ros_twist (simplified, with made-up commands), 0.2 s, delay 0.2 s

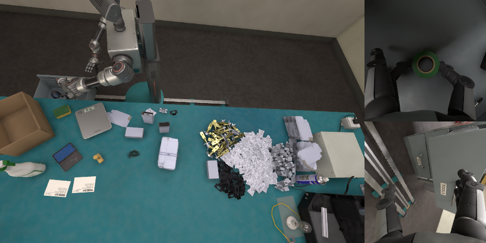R 458 -206 499, 34 79 -50, 20 46 86, 126, tips 0 -75 145, 23 74 147, 0 74 147, -23 74 147. L 657 101 478, 43 37 -82, 65 -76 0, 50, tips 0 36 145, 23 -89 140, 0 -32 146, -23 -90 139. Base. Camera -76 934 1855, -17 -33 -93, -97 20 11

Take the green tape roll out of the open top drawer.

right_twist: {linear: {x: 0.002, y: 0.000, z: -0.001}, angular: {x: 0.00, y: 0.00, z: 0.00}}
right_gripper: {position: 0.126}
right_thumb: {thumb_x: 0.000, thumb_y: 0.000, thumb_z: 0.000}
right_index: {index_x: 0.000, index_y: 0.000, index_z: 0.000}
right_middle: {middle_x: 0.000, middle_y: 0.000, middle_z: 0.000}
right_ring: {ring_x: 0.000, ring_y: 0.000, ring_z: 0.000}
left_twist: {linear: {x: -0.015, y: -0.085, z: 0.186}, angular: {x: 0.00, y: 0.00, z: 0.00}}
left_gripper: {position: 0.035}
left_thumb: {thumb_x: 0.000, thumb_y: 0.000, thumb_z: 0.000}
left_index: {index_x: 0.000, index_y: 0.000, index_z: 0.000}
left_middle: {middle_x: 0.000, middle_y: 0.000, middle_z: 0.000}
left_ring: {ring_x: 0.000, ring_y: 0.000, ring_z: 0.000}
cmd_vel: {linear: {x: 0.000, y: 0.000}, angular: {z: 0.00}}
